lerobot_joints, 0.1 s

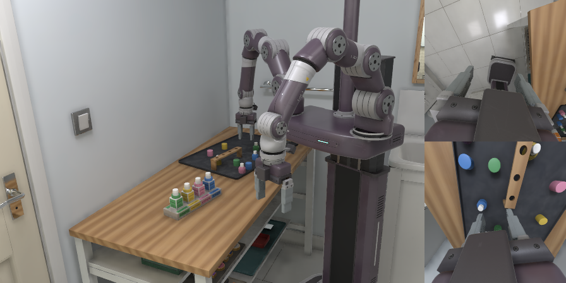R joints 102 35 29 101 3 15 -136, -9 -537 120, 1 0 -100, 52 -85 1, 50. L joints -2 29 27 86 0 38 2, 482 172 212, 0 0 -100, 0 -100 0, 94. Torso joints 805. Base. Camera 1182 909 742, -53 -78 -32, -82 58 -5
{"right_j1.pos": 101.8, "right_j2.pos": 35.1, "right_j3.pos": 29.3, "right_j4.pos": 100.5, "right_j5.pos": 3.4, "right_j6.pos": 15.1, "right_j7.pos": -136.3, "right_grip.pos": 53, "left_j1.pos": -2.2, "left_j2.pos": 29.0, "left_j3.pos": 27.0, "left_j4.pos": 85.9, "left_j5.pos": 0.0, "left_j6.pos": 38.2, "left_j7.pos": 2.2, "left_grip.pos": 100, "t1.pos": 805.1, "forward.pos": 0.0, "left.pos": 0.0, "turn_left.pos": 0.0}

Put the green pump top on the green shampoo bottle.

{"right_j1.pos": 108.2, "right_j2.pos": 41.8, "right_j3.pos": 25.9, "right_j4.pos": 91.6, "right_j5.pos": -0.3, "right_j6.pos": 20.2, "right_j7.pos": -145.2, "right_grip.pos": 53, "left_j1.pos": -2.2, "left_j2.pos": 29.0, "left_j3.pos": 27.0, "left_j4.pos": 85.9, "left_j5.pos": -0.1, "left_j6.pos": 38.2, "left_j7.pos": 2.2, "left_grip.pos": 100, "t1.pos": 805.1, "forward.pos": 0.0, "left.pos": 0.1, "turn_left.pos": 0.0}
